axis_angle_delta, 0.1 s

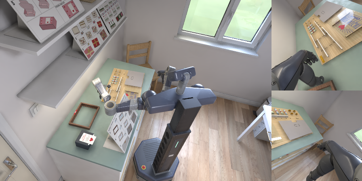R 487 -78 213, 0 0 -100, 100 0 0, 96, tips 15 -12 123, 21 106 124, 4 106 125, -13 107 122, -28 104 102. L 444 542 124, -22 9 -97, -90 36 24, 57, tips 15 -12 124, 21 -83 125, 4 -85 125, -12 -83 122, -27 -84 110. Base. Camera -768 655 1422, 66 -25 -70, -26 -96 9

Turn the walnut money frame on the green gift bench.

right position: 0.0 0.0 0.0
left position: -0.3 3.0 -1.3; rotation: 0.26 0.53 -0.80 3.4; gripper: 4.8; thumb: 0.0 -0.4 0.0; index: 0.0 0.5 0.0; middle: 0.0 0.4 0.0; ring: 0.0 0.4 0.0; little: 0.0 0.3 0.0
base: 0.0 0.0 0.0
